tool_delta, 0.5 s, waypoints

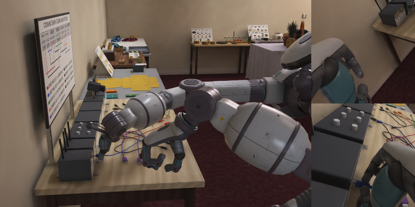R -246 669 1319, -30 95 2, 2 -1 100, 0, tips 23 43 133, 27 70 135, 9 56 78. L 16 469 835, 0 100 0, 96 0 -29, 6, tips 24 -39 133, 26 -77 135, 9 -54 93. Base. Camera 702, 0 30 95, 100 0 0

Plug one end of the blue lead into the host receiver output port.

R509500505501500501500t506520489i504481488m500500500 L500498502500500499499t499501500i500500500m500500500 B500500500
